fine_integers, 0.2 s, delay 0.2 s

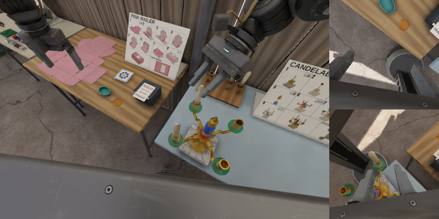R 380 -55 359, -38 53 -76, 81 58 0, 39. L 474 421 315, 0 0 -100, 0 -100 0, 110. Base. Camera 120 8 634, 54 7 -84, 12 -99 0
38009,-5509,35897,-11343,-22119,-4179,3855,47399,42117,31477,31413,-5,-6,11000,0,0,0

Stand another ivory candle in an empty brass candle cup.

47713,-11513,32890,-18069,-18201,-6721,3855,47399,42147,31452,31417,-4,-5,11000,0,0,6
